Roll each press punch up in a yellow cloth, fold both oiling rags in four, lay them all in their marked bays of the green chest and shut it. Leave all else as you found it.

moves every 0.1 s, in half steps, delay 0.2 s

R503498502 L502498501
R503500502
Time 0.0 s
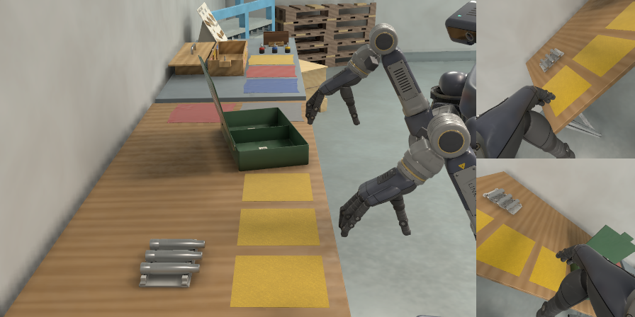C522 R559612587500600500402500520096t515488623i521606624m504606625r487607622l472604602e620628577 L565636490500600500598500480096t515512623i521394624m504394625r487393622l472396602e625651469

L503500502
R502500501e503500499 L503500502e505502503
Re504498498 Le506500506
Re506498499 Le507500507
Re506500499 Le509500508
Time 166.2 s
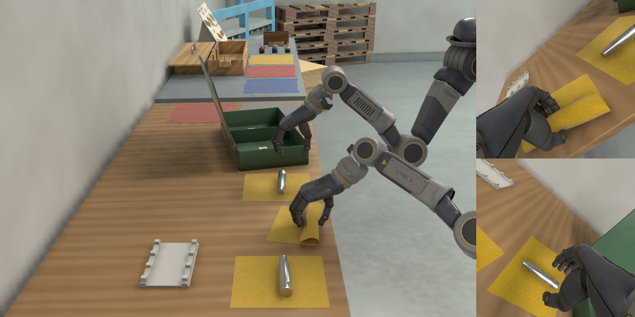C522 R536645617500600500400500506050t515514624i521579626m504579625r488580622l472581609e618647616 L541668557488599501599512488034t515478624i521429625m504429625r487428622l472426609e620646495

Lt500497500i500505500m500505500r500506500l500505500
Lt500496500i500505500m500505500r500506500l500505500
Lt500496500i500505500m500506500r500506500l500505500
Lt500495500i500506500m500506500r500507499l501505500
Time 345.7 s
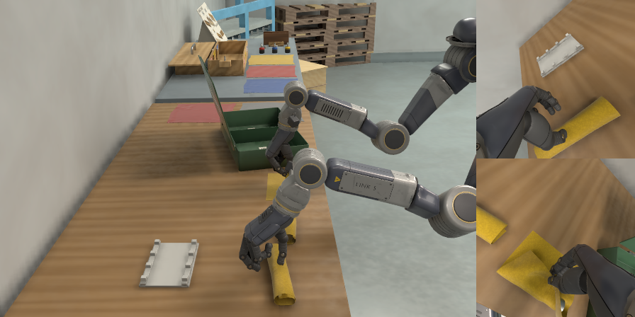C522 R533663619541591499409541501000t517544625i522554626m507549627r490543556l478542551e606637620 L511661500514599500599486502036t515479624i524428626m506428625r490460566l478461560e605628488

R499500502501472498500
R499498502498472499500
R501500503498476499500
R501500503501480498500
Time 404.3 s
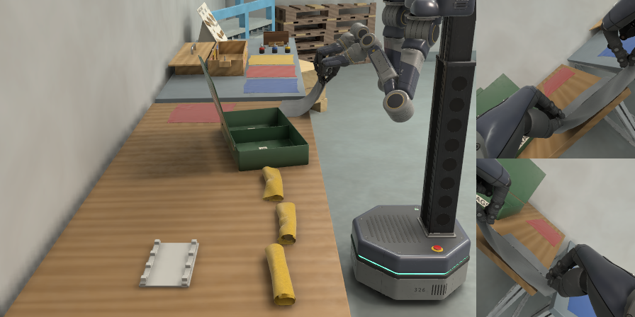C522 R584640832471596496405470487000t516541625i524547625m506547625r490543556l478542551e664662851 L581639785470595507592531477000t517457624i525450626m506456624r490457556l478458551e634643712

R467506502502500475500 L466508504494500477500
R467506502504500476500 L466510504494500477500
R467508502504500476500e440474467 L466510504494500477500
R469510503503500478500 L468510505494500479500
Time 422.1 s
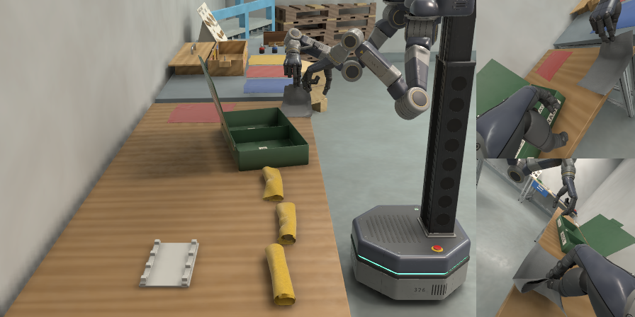C522 R559649822498597474492474404000t514537626i524547624m507550627r490542556l478542551e623645853 L569635743492600504588509453045t515483624i524423626m507423626r490460566l479461560e646638700

R501486481512498501500
R501488484510498499500
R502490487508500498500
R501492491506500499500
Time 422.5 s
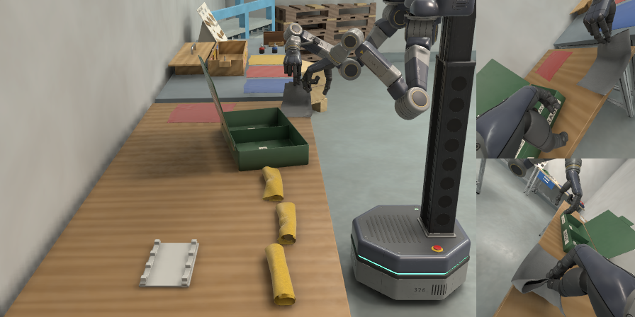C522 R558647818499599484493483402000t514537626i524547624m507550627r490543556l478542551e620642851 L569635743492600504588509453045t515483624i524423626m507423626r490460566l479461560e646638700

R502496497
hold
hold
R502500494502498501500
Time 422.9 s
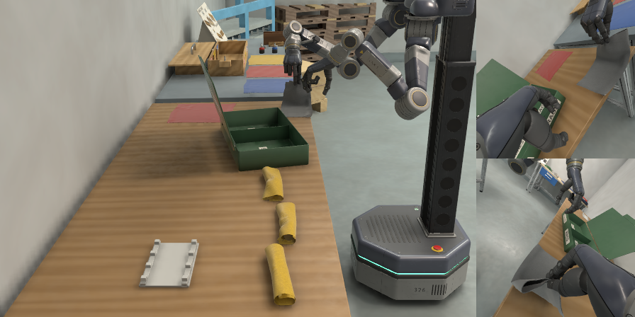C522 R558646816499599486493486401000t514537626i524547624m507550627r490543556l478542551e619641850 L569635743492600504588509453045t515483624i524423626m507423626r490460566l479461560e646638700

R502500487506498502500
R502502479510498499500
R501502474513496499500
R501502469514496500500
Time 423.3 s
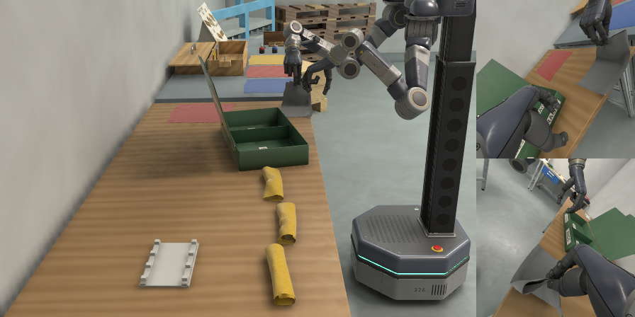C522 R558646814499600490494490401000t514537626i524547624m507550627r490543556l478542551e619641849 L569635743492600504588509453045t515483624i524423626m507423626r490460566l479461560e646638700

R500502468514496500500
R501504467514496500500
R501504467513496502500
R501504467514496500500
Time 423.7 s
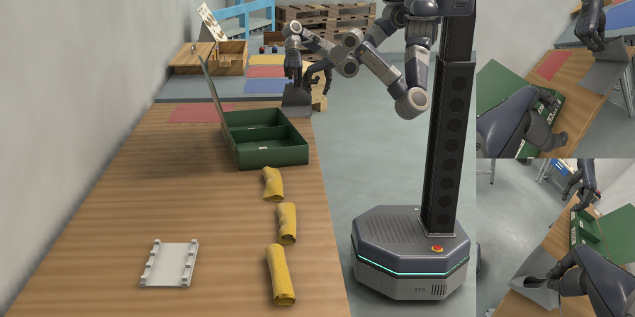C522 R558647807500600501497501400000t514537626i524547624m507550627r490543556l478542551e616638846 L569635743492600504588509453045t515483624i524423626m507423626r490460566l479461560e646638700

R501506467514494500500
R501508467514494500500
R500510468514496500500
R500512471513496502500
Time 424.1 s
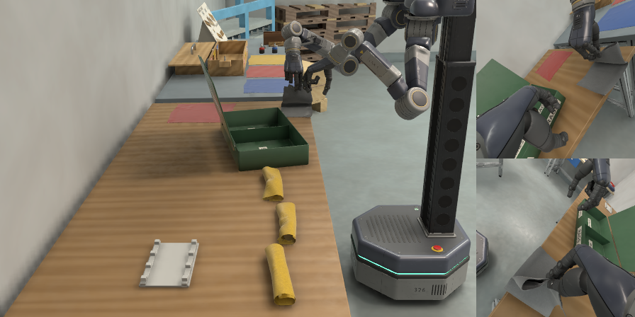C522 R557649798500599514502514401000t514537626i524547624m507550627r490543556l478542551e614634842 L569635743492600504588509453045t515483624i524423626m507423626r490460566l479461560e646638700

R502516472513496502500
R502518472513496502500
R501520474513498502500
R502520475512496501500
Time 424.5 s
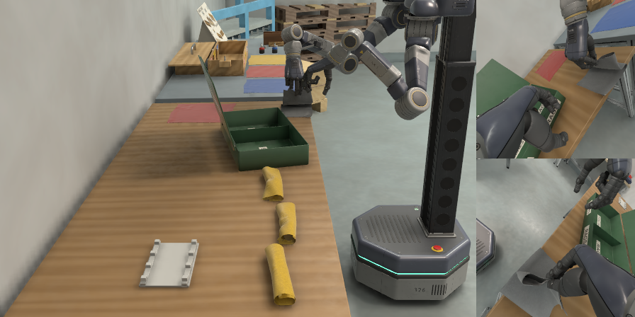C522 R557652793499597523504523403000t514537626i524547624m507550627r490543556l478542551e613631838 L569635743492600504588509453045t515483624i524423626m507423626r490460566l479461560e646638700

R502520475512496501500
R501522477513498502500
R500522478511498502500
R502520482509500501500
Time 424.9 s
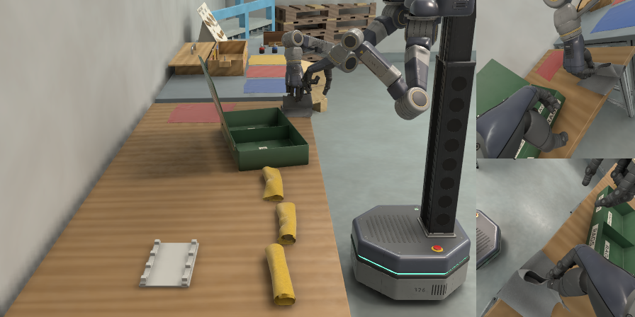C522 R557657787498594533506533406000t514537626i524547624m507550627r490543556l478542551e612628834 L569635743492600504588509453045t515483624i524423626m507423626r490460566l479461560e646638700

R502518487506500502500
R502514489506500502500
R501510491
R502508494504500501500
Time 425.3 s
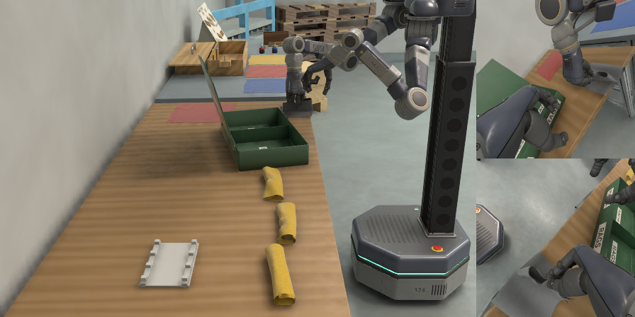C522 R556662784498592539506539408000t514537626i524547624m507550627r490543556l478542551e612626831 L569635743492600504588509453045t515483624i524423626m507423626r490460566l479461560e646638700

R502506497
R504502498
hold
hold
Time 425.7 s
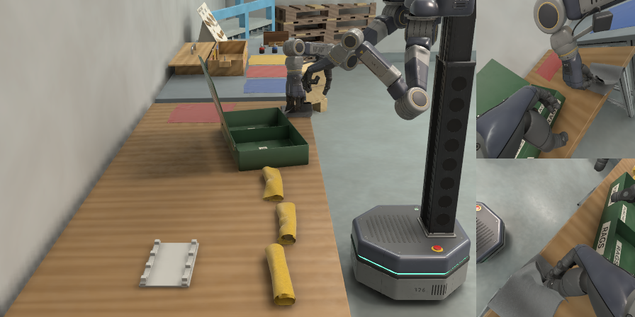C522 R556663783498591541506541409000t514537626i524547624m507550627r490543556l478542551e612625830 L569635743492600504588509453045t515483624i524423626m507423626r490460566l479461560e646638700

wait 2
R502502501502502501500
R501504498503504499500
R501506496503506499500
R501506496502508501500
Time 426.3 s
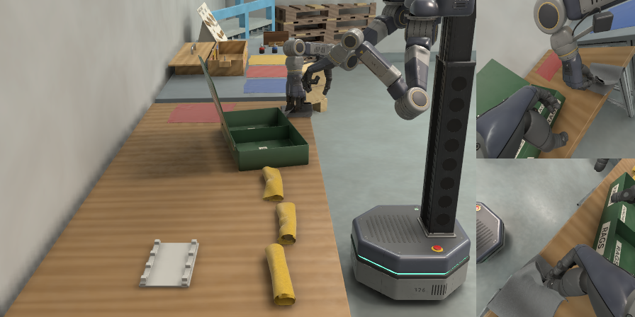C522 R556664783498591541505541409000t514537626i524547624m507550627r490543556l478542551e612625829 L569635743492600504588509453045t515483624i524423626m507423626r490460566l479461560e646638700

R502504497503506502500
R501504498504506501500
R503502499
hold
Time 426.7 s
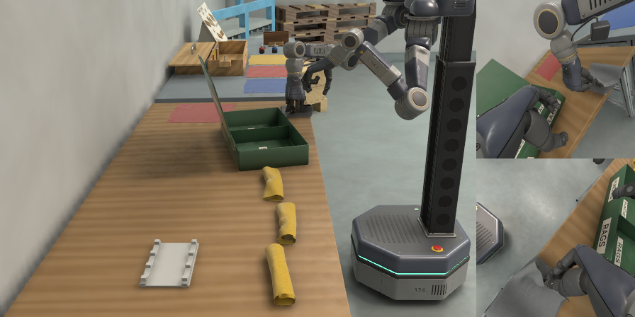C522 R556665781500590544501544410000t514537626i524547624m507550627r490543556l478542551e612624828 L569635743492600504588509453045t515483624i524423626m507423626r490460566l479461560e646638700

hold
hold
hold
R501498498493500500500t505540481i495490495
R501496496487502501500t503528489i498498499m498491493r500500502l500499501
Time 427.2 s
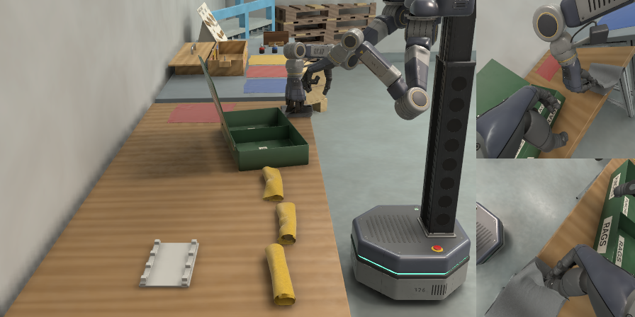C522 R556665781500590544500544410000t514537626i524547624m507550627r490543556l478542551e612624828 L569635743492600504588509453045t515483624i524423626m507423626r490460566l479461560e646638700

R501494496486502500500t502502497i501512501m500510498r500499504l500499503
R502494497487502501500t501481499i502520500m500525501r500499506l501497506
R502496497487502501500t501476499i500522499m501521499r500499504l501498507
R502496494486502500500t500480500m500515499
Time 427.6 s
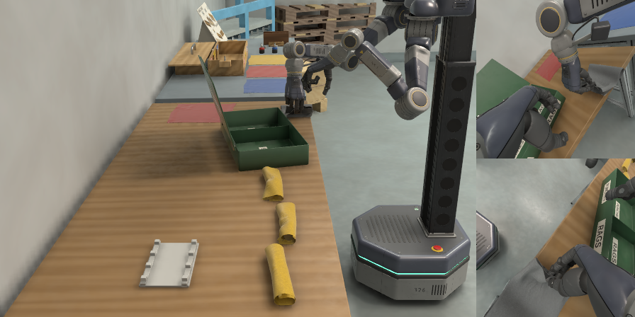C522 R556665780501594535498535406008t515537624i524559626m506561626r490542560l478540554e613626829 L569635743492600504588509453045t515483624i524423626m507423626r490460566l479461560e646638700

R501496496486502500500t500493500i500507500m500504499r500500502
R502496497487502501500i500501500
R501498498492502502500t500501500m500499500r500500502
R503498499r500500502
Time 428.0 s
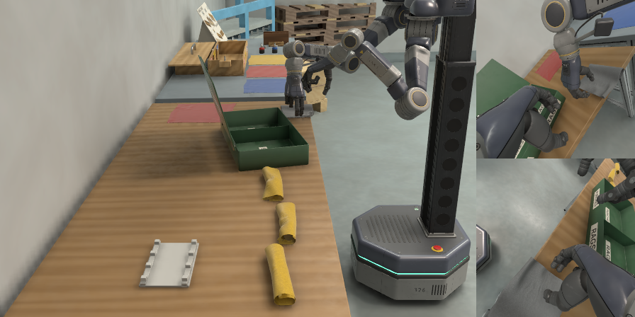C522 R556664778501597525497525403042t515518624i524575625m506575625r490541563l479539559e614629831 L569635743492600504588509453045t515483624i524423626m507423626r490460566l479461560e646638700

hold
Rr500499501
Rr500499501
hold
R502494504498502499500t500501500 L499498504t500495500i500505500m500506500
R500486507497506501500t500509499i500496499m500496499r500500499l500500499 L494500508500498500500
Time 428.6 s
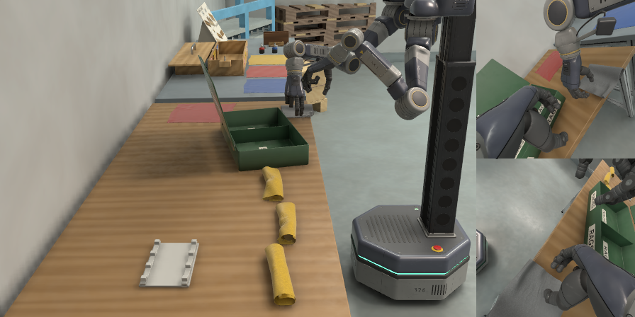C522 R556664777501597524496524403040t515519624i524574625m506574625r490540566l479539559e614630831 L569635743492600504588509453045t515483624i524423626m507423626r490460566l479461560e646638700

R499476512494512501500t500503500i500497500m500497500r499500500l500500501 L488500511t500495500i500505500m500505500
R500468514490516501500t500507499i500496500m500496499r500500499l500501500 L483500515498496499500t500497499m500502499e479486496
R496460521489520502500t501517496i499491499m500491498r500500498l500501498 L478500519498494499500t501489498i499506499m500505498r500500498l500500498
R490458529489526502500t500501500i500499500m500499500r500500501l501500500 L471500522499492497500t500498500i500502500m500502500r500499500l499500500
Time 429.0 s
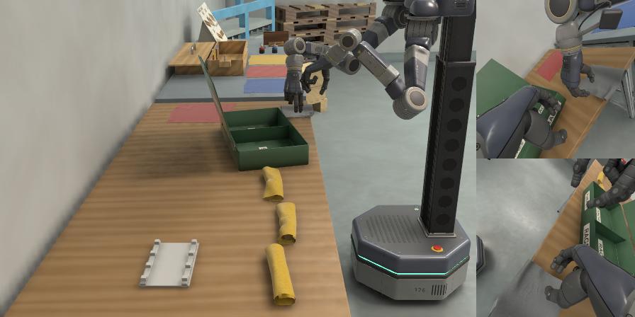C522 R556660779502598520488520403032t515525624i524571625m506571625r490540566l478539560e615631833 L567635745493600504589508455034t515478624i524429626m507429625r490460566l479461560e643637700

R486464536489530502500t499493501m500502501 L465502527499490497500t500493499i500504499m500504499r500500498l500500499
R481474540493530503500l500500501 L460504531498490499500t499505501i500498500m500498501r500500501l500500501
R479484542495532504500t500495501 L459504533498492499500
R477486545495532504500 L459506533498492499500
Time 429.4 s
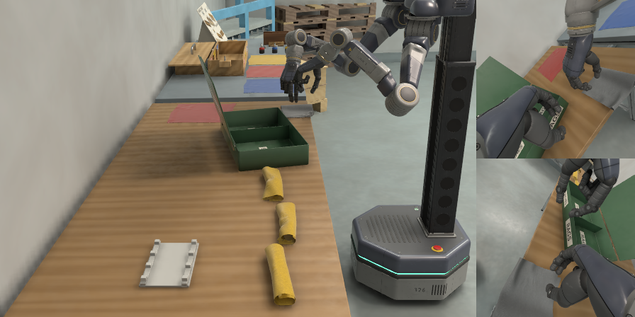C522 R552652786503599512468512406030t515525624i524570625m506570625r490540566l479539559e616634836 L559636750495600503592506461024t515472624i524433625m507433624r490460565l479461559e635634701

R475488548495532504500 L459508533500492500500t500502500
R475488548495532504500e504508508 L459508533500494500500
R475488548495534504500 L459508533499496502500
R476490547496532502500 L459510533501496503500
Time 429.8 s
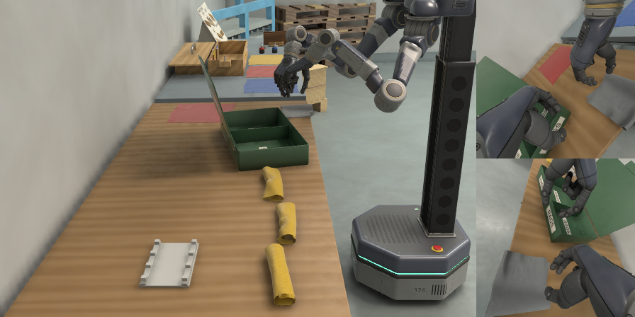C522 R546650796503600507445507417032t515523624i524570625m506570625r490540566l478539559e617637839 L549638757496600502594504466032t515477624i523430625m507430625r490460566l478461559e626631705

R476490547496532502500 L461510534502494501500e469488518
R473488547497532505500 L459510533
R473490547497532505500 L459512533499496502500
R473490544495534504500 L461510534499494502500
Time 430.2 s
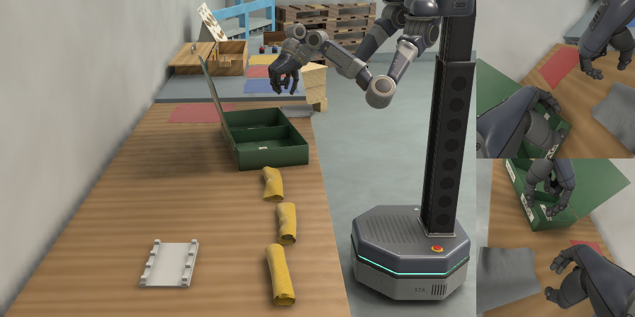C522 R540648805502600503426503433032t515523624i524570625m506570625r490540566l478539559e618638842 L539641764496600502595505469032t515477624i523430625m507430625r490460566l478461559e618628710

R472492542495534504500 L462510532
R472494542497532505500 L464510529499496502500
R472496539499532504500 L467508528
R471498536499532504500 L471506526500496500500
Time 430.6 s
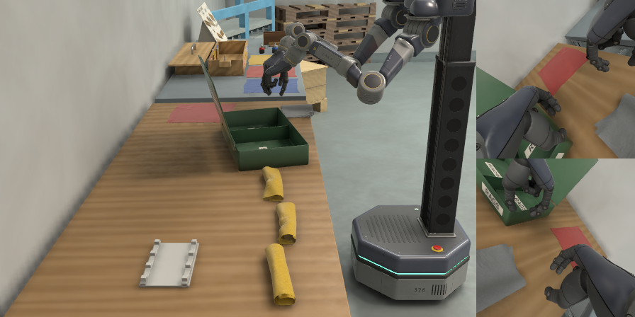C522 R533646814499600499411499454032t515523624i524570625m506570625r490540566l478539559e618639843 L530644770495600501596505472032t515477624i523430625m507430625r490460566l478461559e612626715

R471498533499530504500 L474506521
R476498529499526504500 L478506519501498503500
R479498524499520504500 L482504517501498503500
R484498520501518503500 L486502514
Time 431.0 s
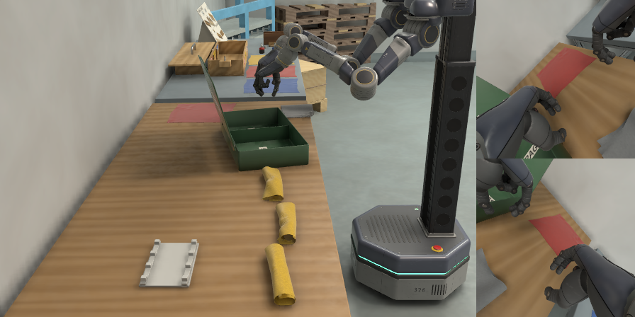C522 R527646822496600499403496475032t515523624i524570625m506570625r490540566l478539559e617638844 L524645775495600501596505474032t515477624i523430625m507430625r490460566l478461559e608624720

R487498516499514502500 L488502511500498500500
R493498510499510502500 L490502508
R497500508 L494500506
hold
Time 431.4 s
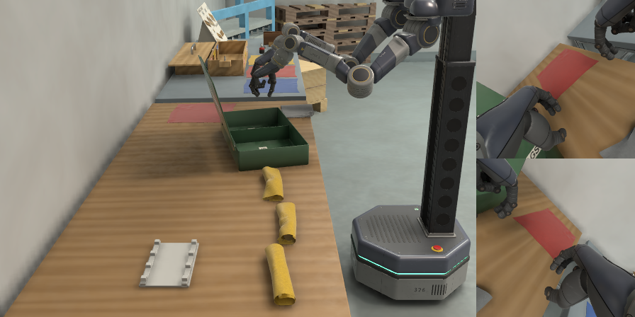C522 R523646825495600499401495486032t515523624i524570625m506570625r490540566l478539559e616637844 L520646778495600501597505475032t515477624i523430625m507430625r490460566l478461559e605623723

R502498501
hold
hold
R503500499500502500500
hold
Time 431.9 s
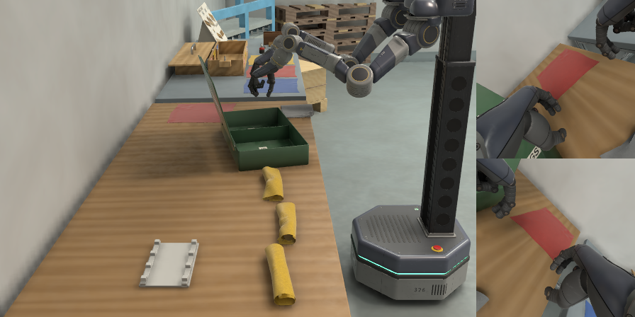C522 R523646825495600499401495486032t515523624i524570625m506570625r490540566l478539559e616637844 L520646778495600501597505475032t515477624i523430625m507430625r490460566l478461559e605623723

B506500500
B517501500
B528502500
R492504502 B537502500
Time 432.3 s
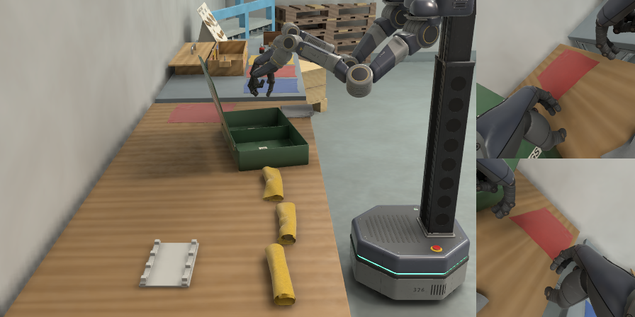C522 R521645825494600499401494487032t515523624i524570625m506570625r490540566l478539559e613637844 L518645778495600501597506475032t515477624i523430625m507430625r490460566l478461559e602623723

B543502500
B546502500
R506496502 B545502500
B540502501
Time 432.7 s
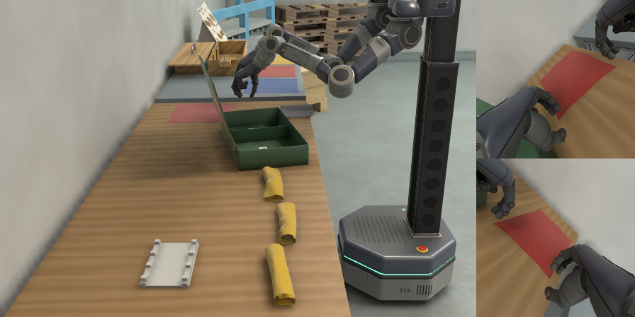C522 R501647825495600499401495487032t515523624i524570625m506570625r490540566l478539559e595637844 L498647778495600501597505475032t515477624i523430625m507430625r490460566l478461559e584623724

B532502501
B522501500
B511501500
hold
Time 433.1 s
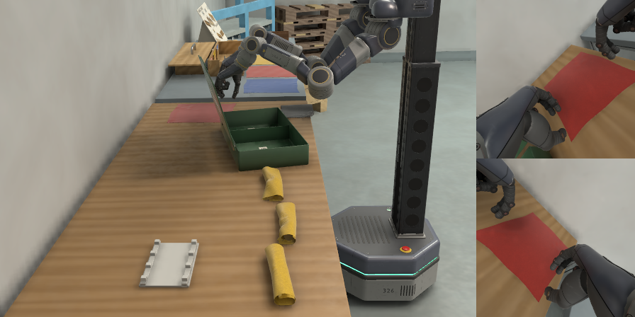C522 R486646825495600499401495487032t515523624i524570625m506570625r490540566l478539559e580637844 L484647778495600501597505475032t515477624i523430625m507430625r490460566l478461559e570623723

hold
hold
hold
hold
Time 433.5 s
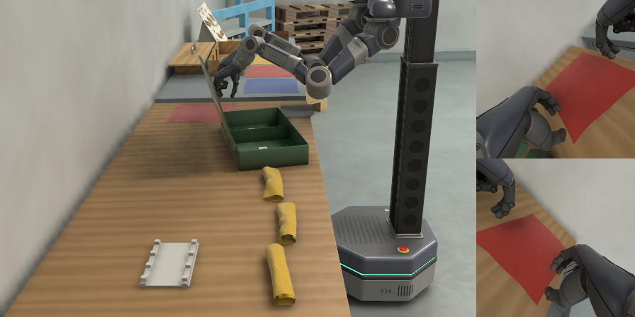C522 R487646825494600499401494487032t515523624i524570625m506570625r490540566l478539559e580637844 L484646778495600501597505475032t515477624i523430625m507430625r490460566l478461559e569623723

hold
hold
hold
hold
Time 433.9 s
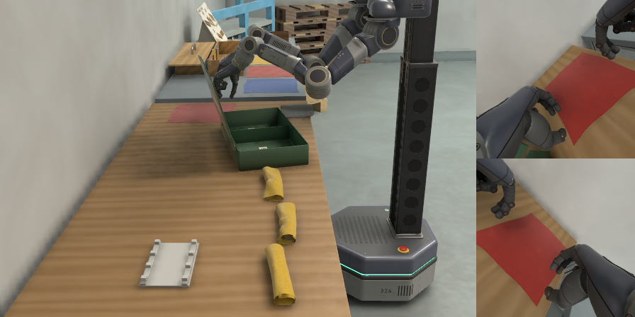C522 R486646825495600499401495487032t515523624i524570625m506570625r490540566l478539559e579637844 L484646778495600501597505475032t515477624i523430625m507430625r490460566l478461559e569623723

R502506501 L502506501
R499516502 L499516502
R499526502 L498526503
R499534502501500498500 L498532503498500499500
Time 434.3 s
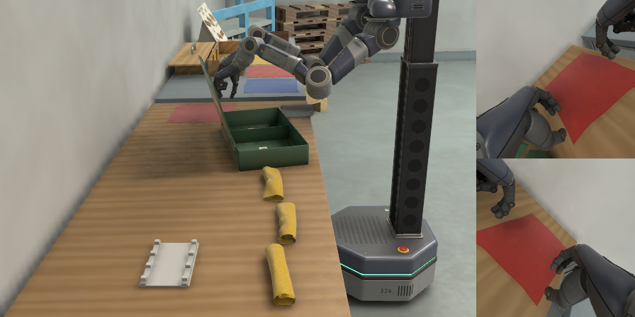C522 R486648825495600499401495487032t515523624i524570625m506570625r490540566l478539559e580637844 L483648778495600501597505475032t515477624i523430625m507430625r490460566l478461559e569624724

R498542503 L496540502499500497500
R496546502499500497500 L494546501
R496548502 L496546502
R497544501 L496542502498500499500
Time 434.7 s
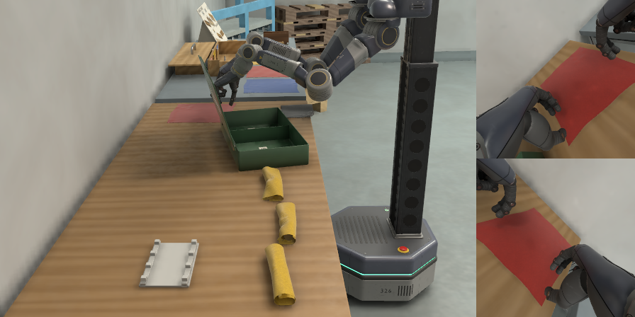C522 R485657825497600500401497486032t515523624i524570625m506570625r490540566l478539559e582639845 L482657778497600501597503475032t515477624i523430625m507430625r490460566l478461559e570627725

R499536502500500500500 L496538502
R499530502501500498500 L498530503
R499524502 L499522502
R500516500 L500516500
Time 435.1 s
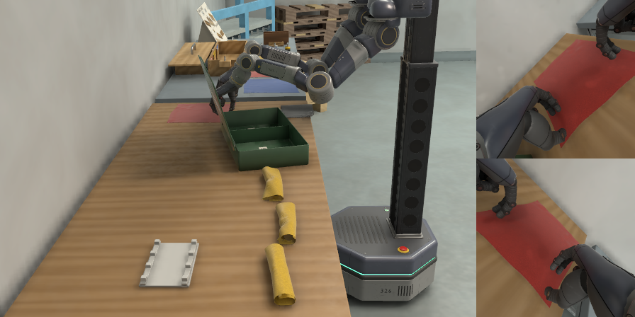C522 R484666825498600500401498487032t515523624i524570625m506570625r490540566l478539559e583641845 L481665778498600501597502475032t515477624i523430625m507430625r490460566l478461559e571629727

R502508501 L500508500500500500500
L502502501
hold
hold
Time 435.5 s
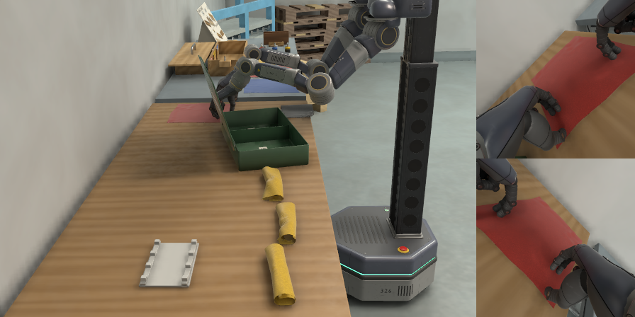C522 R484668825498600500401498487032t515523624i524570625m506570625r490540566l478539559e583641845 L480668778498600500597502475032t515477624i523430625m507430625r490460566l478461559e572630728

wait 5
R502500501 L502500501
R502502501 L502504501
R503504499 L503506502
R504506501 L503504502
R503506502 L502504501e497494498
R502504501 L503504499
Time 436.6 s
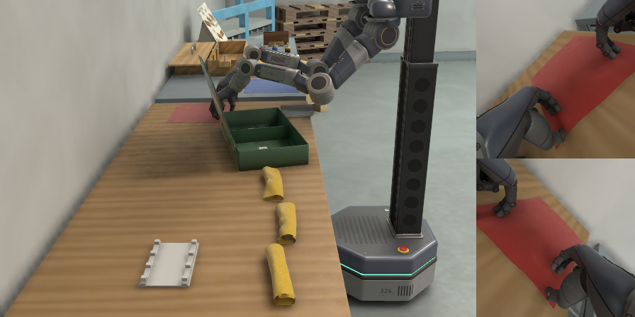C522 R484669825498600500401498487032t515523624i524570625m506570625r490540566l478539559e584642845 L480669778498600500597502475032t515477624i523430625m507430625r490460566l478461559e572630728

R502504501 L503506499
R502506501
Lt501500501
R502506501 L500508500
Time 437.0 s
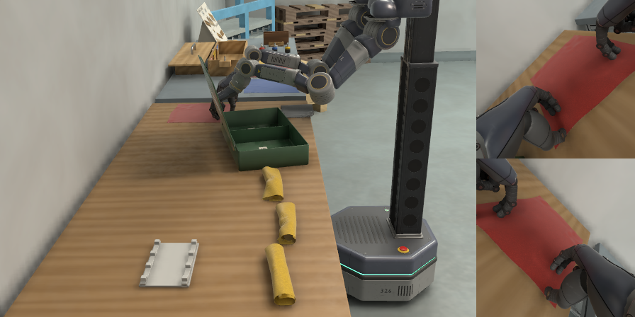C522 R484669825498600500401498487032t515523624i524570625m506570625r490540566l478539559e584642845 L481669778497600500597503475032t515477624i523430625m507430625r490460566l478461559e572630728

hold
L503508499
hold
Rt499504500i500497500m500497500 Lt500495500i500503500m500504500
Rt500505500i500496500m500496500 Lt500494500i500504500m500505500
Ri500496500m500496500 Lt500494500m500505500
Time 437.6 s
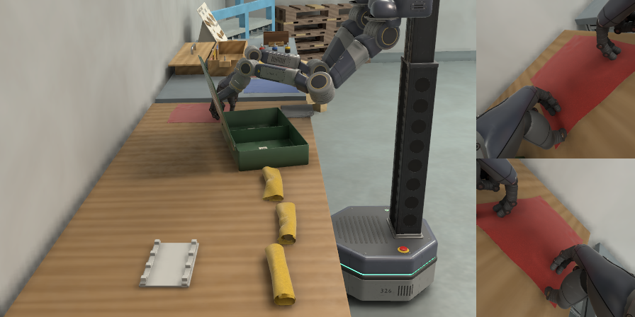C522 R484669825498600500401498487032t515523624i524570625m506570625r490540566l478539559e584641845 L480669778498600500597502475032t515477625i523430625m507430625r490460566l478461559e571629728

Rt500504500i500496500m500496500 Lt500494499i500504500m500505500
Rt500504500i500496500m500496500 Lt500494499i500504500m500505500
Ri500496500m500496500 Lt500494500m500505500
Rt500504500i500496500m500496500 Li500504500m500505500
